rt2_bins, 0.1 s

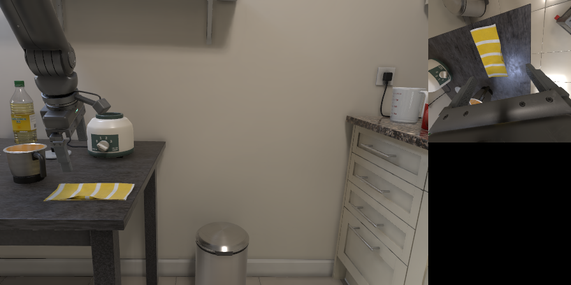R 414 444 908, 24 27 -93, -62 -70 -36, 110. Camera 141 -250 1097, 72 66 -23, 68 -73 3

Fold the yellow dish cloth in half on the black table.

1 128 128 128 128 128 128 0
